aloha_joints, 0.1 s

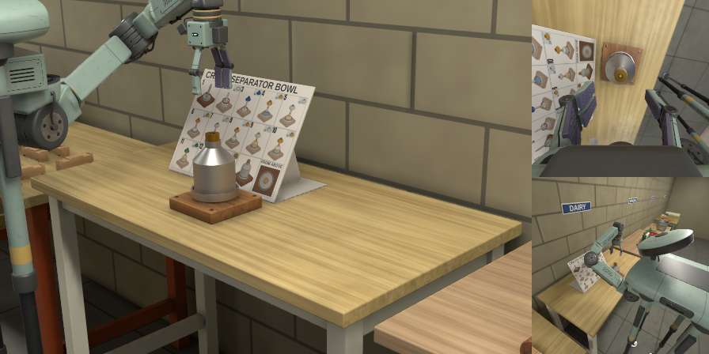R joints -20 114 59 99 58 113 163, 552 -244 299, 0 0 -100, -97 -25 0, 80. Torso joints 602. Base. Camera -437 -1724 645, 58 75 -31, 79 -62 -3
[-0.345, 1.993, 1.031, 1.729, 1.017, 1.979, 2.838, 0.67, 0.602, 0.000, 0.000, 0.000]

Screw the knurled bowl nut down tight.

[-0.342, 2.001, 1.030, 1.720, 1.013, 1.985, 2.831, 0.67, 0.602, 0.000, 0.000, 0.000]
